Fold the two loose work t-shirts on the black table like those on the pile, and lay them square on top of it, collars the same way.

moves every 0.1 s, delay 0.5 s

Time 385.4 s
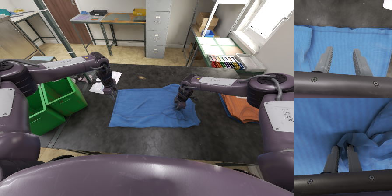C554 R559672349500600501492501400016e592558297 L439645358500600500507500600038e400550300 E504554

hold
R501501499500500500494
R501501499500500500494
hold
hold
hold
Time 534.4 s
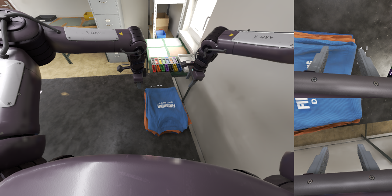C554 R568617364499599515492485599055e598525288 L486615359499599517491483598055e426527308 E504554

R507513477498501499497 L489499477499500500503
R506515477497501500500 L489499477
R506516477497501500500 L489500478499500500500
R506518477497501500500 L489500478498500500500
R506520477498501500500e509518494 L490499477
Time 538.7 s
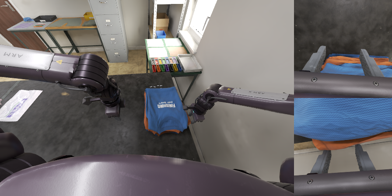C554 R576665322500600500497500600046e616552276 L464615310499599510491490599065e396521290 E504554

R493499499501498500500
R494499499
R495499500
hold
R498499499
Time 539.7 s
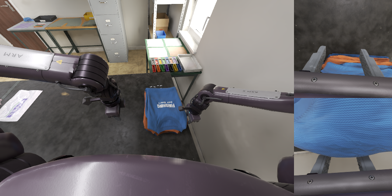C554 R570665322500600500493500600046e614553279 L464615310499599510491490599065e396521290 E504554

R516498501499500501500
R520496500499500501503
R521489499500500500500
R521481498500500500506
R517476498501500500500
R514475497502500500509
R511473496
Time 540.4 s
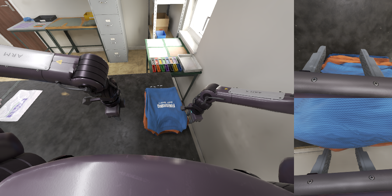C554 R574664322500600500493500600046e616552277 L464615310499599510491490599065e396521290 E504554

R509472495501500500513e507489485
R508471495502500500500
R507471494502500500507
R507471493502500500500
R507471493502500499500
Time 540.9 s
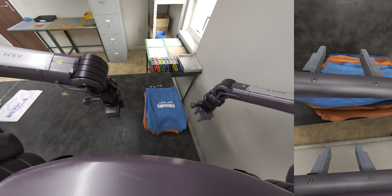C554 R584655322499600501493499600046e622548268 L464615310499599510491490599065e396521290 E504554

R506472493502500500500
R505472493502500500503
R505472492
R504472492501500500500
R503474492502500500500
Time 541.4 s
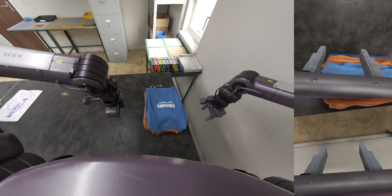C554 R589639319499600505493495600061e626544257 L464615310499599510491490599065e396521290 E504554

R503478493e501495491
R502482494e500490495
R501486495501500500503e499491496
R500493497e500494497
hold
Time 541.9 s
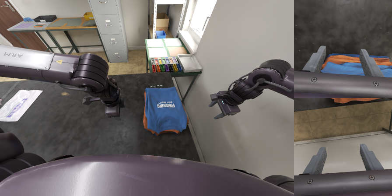C554 R593624316499600508493492599064e629544247 L464615310499599510491490599065e396521290 E504554

hold
hold
hold
hold
hold
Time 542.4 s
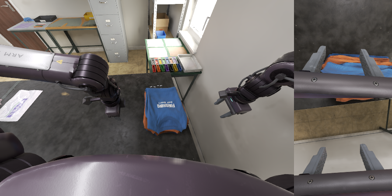C554 R594615314499599511493489599067e629542242 L464615310499599510491490599065e396521290 E504554

hold
hold
hold
hold
hold
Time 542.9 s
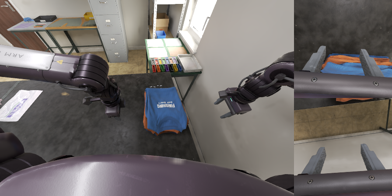C554 R594616314499599510493489599067e629542242 L464615310499599510491490599065e396521290 E504554

hold
hold
hold
hold
hold
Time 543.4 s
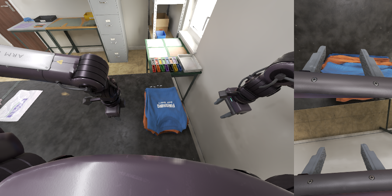C554 R594616314499599510493489599067e629542242 L464615310499599510491490599065e396521290 E504554

done
